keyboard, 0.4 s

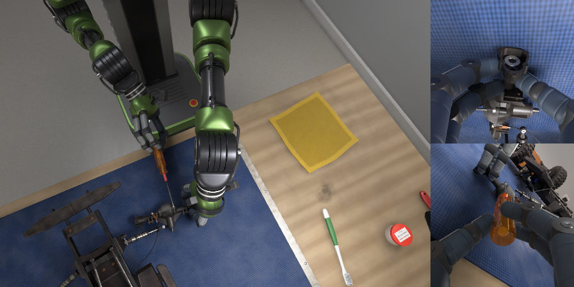R -109 666 245, 35 13 -93, -49 -82 -30, 7, tips 0 -14 144, 12 7 145, -12 14 145. L -20 694 104, -32 95 1, 31 12 -94, 10, tips 0 20 144, 12 -9 145, -12 -4 145. Camera 722, 6 93 36, 100 -6 0

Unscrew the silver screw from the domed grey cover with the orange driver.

R> a1 f1 w1 k4 q2 j11 x7 thumb 0 -2 3 index 0 1 1 middle 0 2 1 L> x10
